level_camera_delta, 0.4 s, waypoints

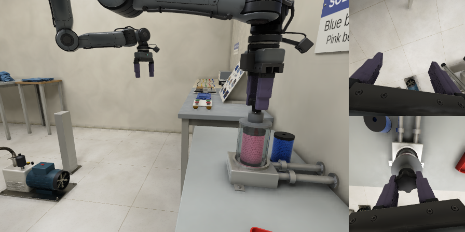R 201 97 470, 0 100 0, 9 0 -100, 37. L -165 77 1130, 4 100 -4, -63 -1 -78, 94. Base. Camera 297, 0 27 96, 100 0 0

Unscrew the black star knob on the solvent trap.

R499500500500500500515 L500500500
